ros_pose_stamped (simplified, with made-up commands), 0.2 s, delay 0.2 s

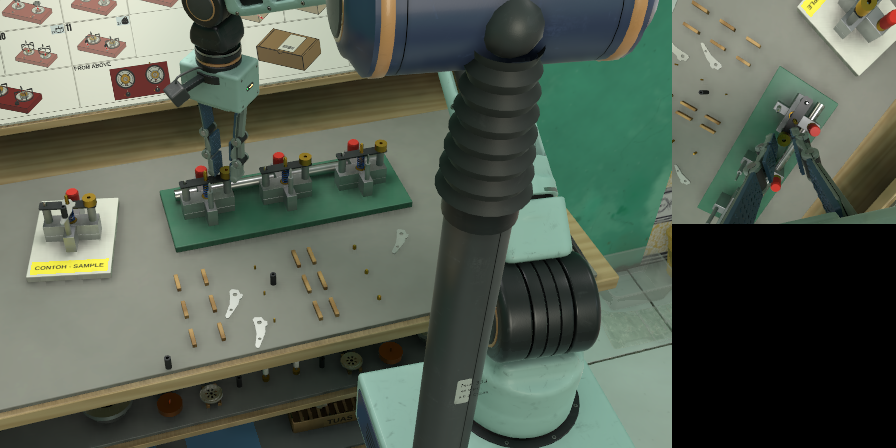R 552 248 104, 0 0 -100, 63 78 0, 24. Camera -565 379 979, 72 -20 -66, -24 -97 2
pose: {position: {x: 0.5518, y: 0.2476, z: 0.1043}, orientation: {x: -0.335, y: -0.942, z: 0.000, w: 0.002}}
gripper: {position: 0.0241}

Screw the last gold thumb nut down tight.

pose: {position: {x: 0.5515, y: 0.2484, z: 0.1044}, orientation: {x: -0.724, y: -0.690, z: 0.000, w: 0.001}}
gripper: {position: 0.0141}
